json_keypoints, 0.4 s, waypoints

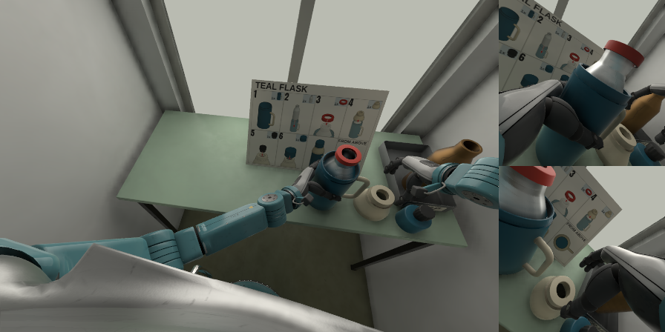R 504 -307 145, -1 0 -100, 99 14 -1, 83, tips 15 -3 124, 24 96 125, 7 95 126. L 486 -148 110, 22 -93 -31, -97 -23 0, 96, tips 16 -1 126, 22 -116 115, 5 -115 122. Camera 133 18 643, 55 14 -83, 25 -97 0
{"right": {"points": [504.5, -307.2, 264.7, 452.7, -314.2, 145.0, 554.9, -299.8, 144.4], "thumb": [14.8, -2.7, 124.4], "index": [23.9, 95.6, 125.4], "middle": [6.7, 95.5, 125.7]}, "left": {"points": [459.4, -36.9, 147.1, 429.1, -161.2, 109.8, 542.1, -134.8, 110.3], "thumb": [16.2, -0.8, 126.0], "index": [21.8, -116.1, 115.0], "middle": [4.7, -114.8, 121.7]}}

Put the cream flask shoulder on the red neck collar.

{"right": {"points": [504.4, -306.8, 198.9, 453.4, -312.3, 78.7, 556.3, -300.5, 79.1], "thumb": [14.9, -2.4, 124.3], "index": [23.9, 95.7, 125.3], "middle": [6.6, 95.7, 125.7]}, "left": {"points": [459.7, -36.9, 144.6, 434.9, -159.8, 107.2, 536.6, -135.9, 107.2], "thumb": [15.8, -45.8, 123.0], "index": [22.9, -104.2, 119.0], "middle": [3.8, -83.8, 124.7]}}
